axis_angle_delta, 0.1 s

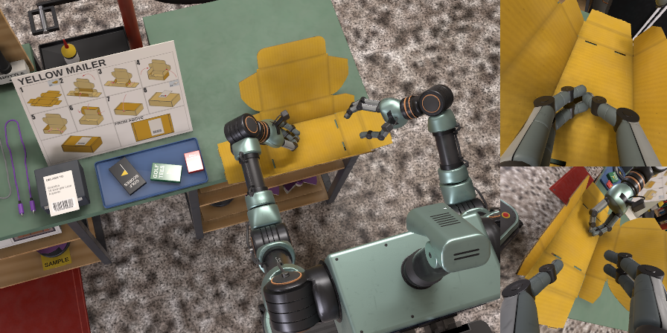R 518 -130 963, 22 67 -70, 71 39 59, 60, tips 0 -39 145, 12 38 147, -12 38 147. L 566 27 861, 2 -70 -71, -97 -19 16, 0, tips 0 7 144, 12 -4 146, -12 0 141. Base. Camera -61 409 2583, 31 -13 -94, -28 -96 4

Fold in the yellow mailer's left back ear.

right position: 1.5 1.8 -1.1; rotation: -0.03 0.83 -0.55 13.6; gripper: 6.0; thumb: 0.0 -0.1 0.0; index: 0.0 0.0 0.0; middle: 0.0 -0.1 0.0
left position: -0.6 0.2 -1.3; rotation: 0.45 0.89 -0.06 1.0; thumb: 0.0 0.0 0.0; index: 0.0 0.0 0.0; middle: 0.0 -0.9 0.5
base: 0.0 0.0 0.0
